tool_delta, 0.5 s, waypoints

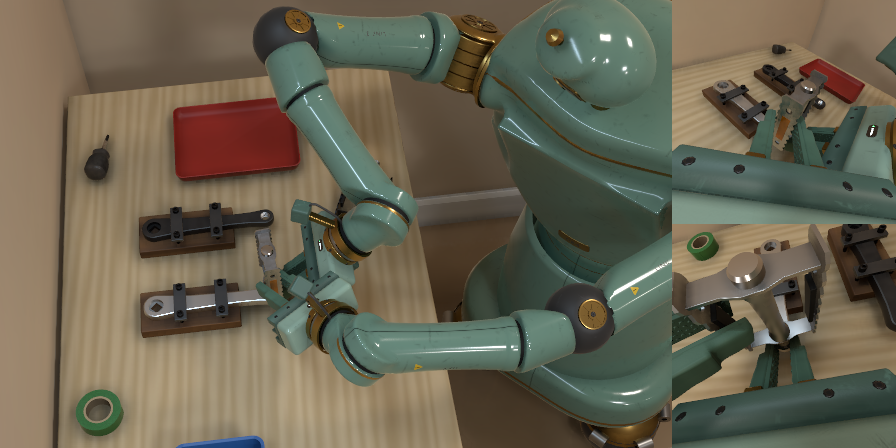R -110 1371 869, -71 70 -10, -14 -1 99, 15. L -118 1312 834, -61 37 71, 75 -2 66, 22. Camera 2216, -2 81 58, 100 2 0

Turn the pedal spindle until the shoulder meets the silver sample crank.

R502498502499502501512 L500500504500499500498
